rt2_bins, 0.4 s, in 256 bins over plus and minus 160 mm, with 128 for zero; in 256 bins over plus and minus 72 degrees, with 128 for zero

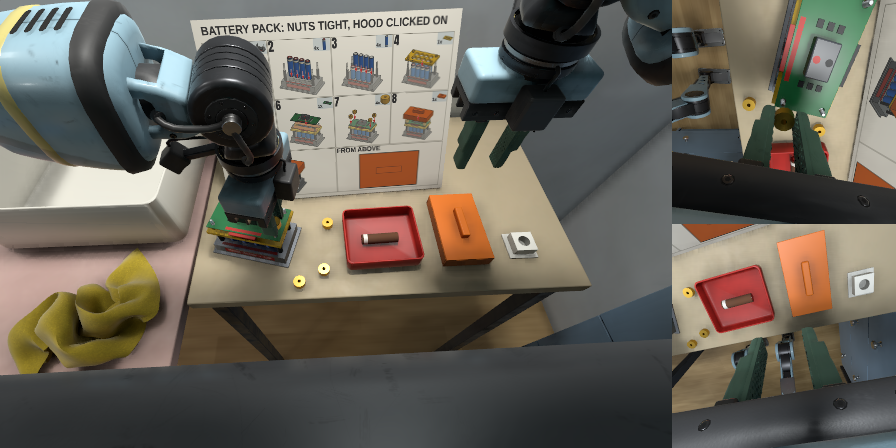R 447 -193 1021, 1 1 -100, 0 -100 -1, 35. L 434 76 918, 1 0 -100, 97 -24 1, 19. Base. Head -3 58. Camera 182 -4 1299, 53 -3 -84, -5 -100 0

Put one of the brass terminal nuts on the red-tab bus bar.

0 128 128 128 128 128 128 173 128 130 120 128 128 128 230 128 128 128 128 128
